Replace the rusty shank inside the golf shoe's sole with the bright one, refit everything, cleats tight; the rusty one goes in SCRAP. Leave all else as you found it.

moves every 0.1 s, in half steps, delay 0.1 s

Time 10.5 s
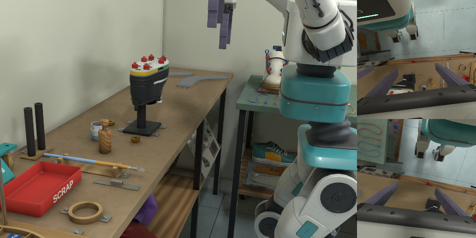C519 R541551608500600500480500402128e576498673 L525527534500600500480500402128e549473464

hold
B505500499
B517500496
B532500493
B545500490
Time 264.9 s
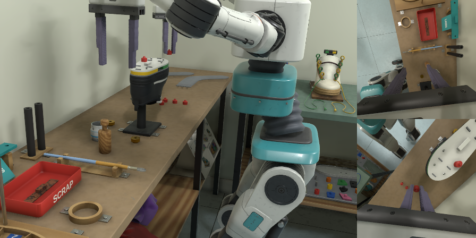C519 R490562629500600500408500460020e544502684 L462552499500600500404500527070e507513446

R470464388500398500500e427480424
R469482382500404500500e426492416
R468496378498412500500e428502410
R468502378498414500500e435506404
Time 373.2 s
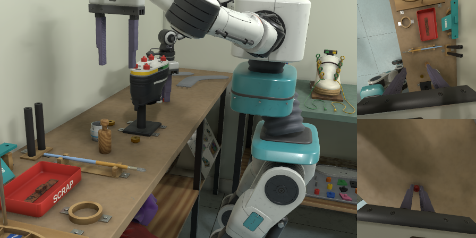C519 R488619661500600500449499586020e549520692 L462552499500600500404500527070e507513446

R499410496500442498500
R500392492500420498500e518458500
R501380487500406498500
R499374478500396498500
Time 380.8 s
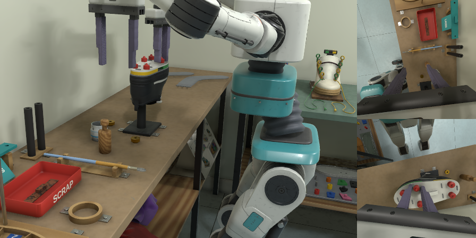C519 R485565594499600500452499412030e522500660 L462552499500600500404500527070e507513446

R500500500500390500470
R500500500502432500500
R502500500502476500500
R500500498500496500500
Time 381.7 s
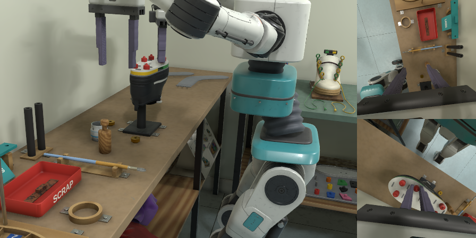C519 R485565594500600500512500401020e520505660 L462552499500600500404500527070e507513446

R500500500500616500500
R500500500500618500500e509474496
R500500500500618500500
R500500500500620500500
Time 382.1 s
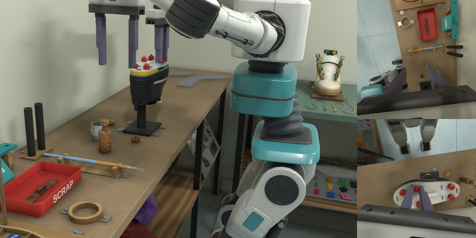C519 R485565594500600500438500421020e522499660 L462552499500600500404500527070e507513446

R500500500500620500500e510472491
R498500500500620500500
R498500500500620500500
R498500500500618500500e511470487
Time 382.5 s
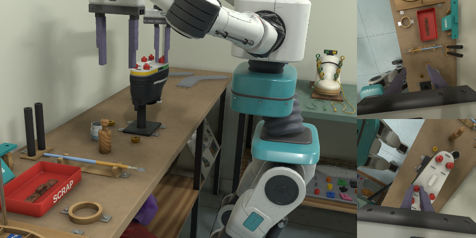C519 R485565594500600500400500500020e525494658 L462552499500600500404500527070e507513446

R498500500500618500500
R498500500500620500500
R498500500500620500500e514466482
R498500500500620500500
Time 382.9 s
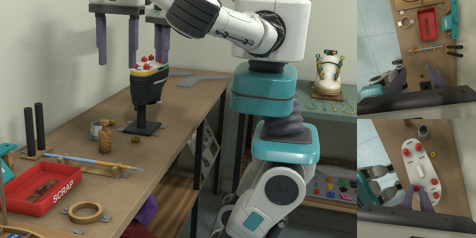C519 R486565594500600500437500578020e527487656 L462552499500600500404500527070e507513446

R496500501500620500500
R496500501500620500500
R496500501500620500500e520464471
R496500501500620500500
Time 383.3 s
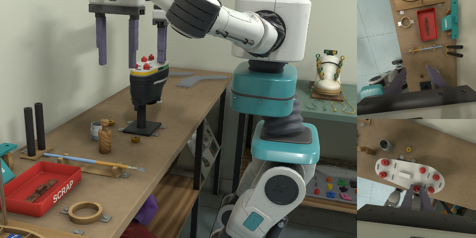C519 R486565594500600500522500598020e531481652 L462552499500600500404500527070e507513446

R497500503502618502500
R497500503502618502500
R497500503502620500500
R497500503502612500500
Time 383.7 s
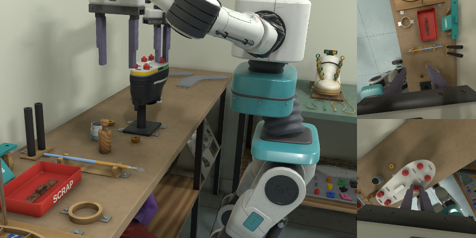C519 R486565594500600499590500544020e535473645 L462552499500600500404500527070e507513446

R497500503502570500500
hold
hold
hold
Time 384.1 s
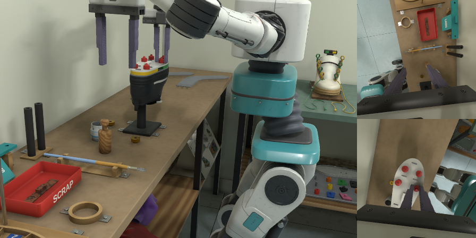C519 R486565594500600499600500492020e538469640 L462552499500600500404500527070e507513446

R500500500500500500500
hold
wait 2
R498500500500498500510
hold
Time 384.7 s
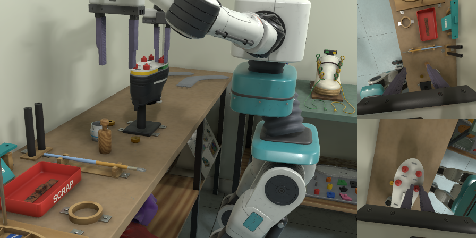C519 R486565594500600499600500491020e538469640 L462552499500600500404500527070e507513446

R500500500500500500500
hold
R500500502500482500500
R498500502502436500500
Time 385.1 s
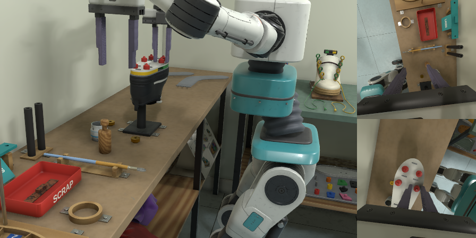C519 R486565594500600499600500492030e538469640 L462552499500600500404500527070e507513446

R498500502502396500500
R498500500500382500500
R500500500498382500500
R500500500500382500500
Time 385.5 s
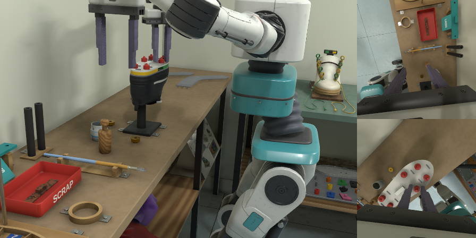C519 R485565594500600500584500554030e534475646 L462552499500600500404500527070e507513446

R500502500500380500500e483530524
R500500498500380500500
R502500500500380500500
R500500500500382500500
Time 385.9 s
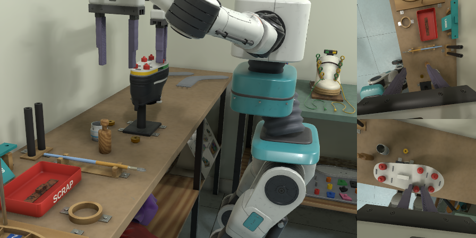C519 R485565594500600500510500600030e530482652 L462552499500600500404500527070e507513446

R500500500500382500500e485530516
R500500500500382500500
R502500500500380500500
R500502500500380498500e488530511
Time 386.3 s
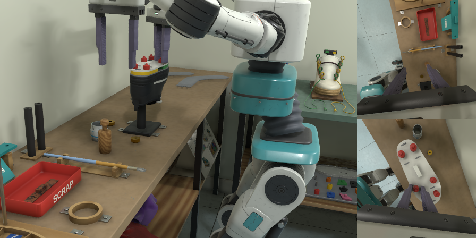C519 R485565594499600500429500570030e527489656 L462552499500600500404500527070e507513446

R500502500500380498500
R500500500500382500500
R500500500500382500500e489524507
R500500500500380500500
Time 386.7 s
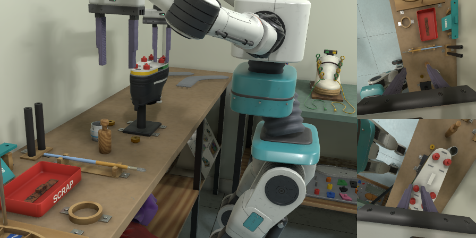C519 R485565594500600500401500488030e524496659 L462552499500600500404500527070e507513446

R500500498500380500500
R500500500500382500500
R500500500500382500500e492520502
R500500500500380500500
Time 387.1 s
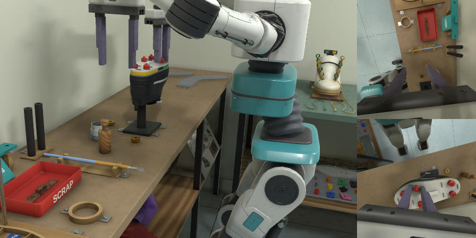C519 R485565594500600500448500415030e522502660 L462552499500600500404500527070e507513446

R500500500500398500471
R500500500500446500500
R500500500500484500500
hold
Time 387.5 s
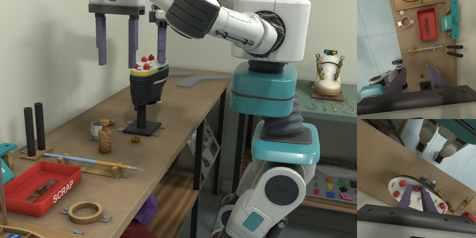C519 R485565594500600500514500401030e520505660 L462552499500600500404500527070e507513446

hold
hold
R500500500502520500500
R500502500502564500500e505482497
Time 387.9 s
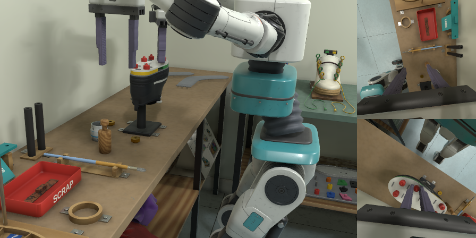C519 R485565594500600499515499401020e520505660 L462552499500600500404500527070e507513446

R500502500500602500500
R500502500500618500500
R500500500502620500500
R500502500502620500500e509472494
